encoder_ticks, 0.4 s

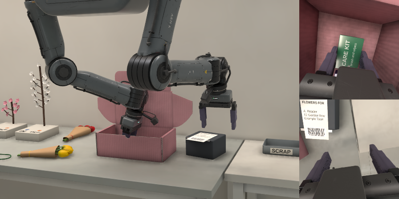R joints -27 -9 15 120 -14 -80 -4, 304 -289 154, 20 0 -98, 1 -100 0, 94. L joints 6 -3 -45 66 54 -79 83, 362 101 31, -1 27 -96, 100 1 0, 54. Torso joints 700. Base. Camera -1055 -613 486, 91 39 -17, 39 -92 -3
1738,1944,2218,3413,1888,1140,2006,94,2118,2017,1541,2797,2659,1146,2987,54,700,0,0,2048

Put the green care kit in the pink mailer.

1739,1943,2219,3413,1887,1140,2005,94,2115,2004,1563,2773,2638,1172,2994,68,700,0,0,2048
